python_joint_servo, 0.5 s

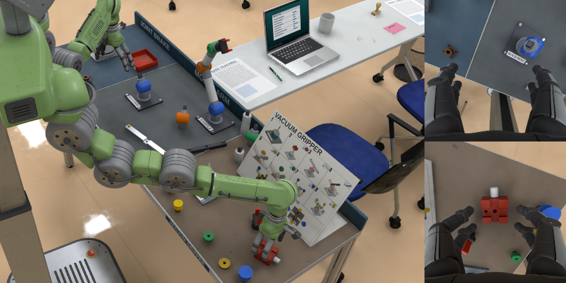R joints 32 36 39 10 148 102 -88, 568 -498 65, -1 0 -100, -91 -41 1, 74, tips 18 -45 147, 18 45 147, -18 45 147, -18 -45 147. L joints 38 -8 85 34 125 143 -152, 440 475 186, 3 0 -100, 53 -85 1, 126, tips 18 74 147, 18 -74 147, -18 -74 147, -18 74 147. Torso joints 741. Base. Camera -127 -1156 1400, 40 60 -70, 87 -49 7
right.servo_j([0.552, 0.630, 0.673, 0.174, 2.583, 1.784, -1.531])
right.gripper.move(0.074)
right.move_thumb(0.018, -0.045, 0.147)
right.move_index(0.018, 0.045, 0.147)
right.move_middle(-0.018, 0.045, 0.147)
right.move_ring(-0.018, -0.045, 0.147)
left.servo_j([0.669, -0.132, 1.487, 0.591, 2.183, 2.488, -2.654])
left.gripper.move(0.126)
left.move_thumb(0.018, 0.074, 0.147)
left.move_index(0.018, -0.074, 0.147)
left.move_middle(-0.018, -0.074, 0.147)
left.move_ring(-0.018, 0.074, 0.147)
torso.move(0.741)
base.move(0.000, 0.000, 0.000)

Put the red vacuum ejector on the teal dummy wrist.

right.servo_j([0.549, 0.667, 0.562, 0.205, 2.608, 1.727, -1.511])
right.gripper.move(0.075)
left.servo_j([0.669, -0.133, 1.514, 0.563, 2.188, 2.482, -2.649])
torso.move(0.738)
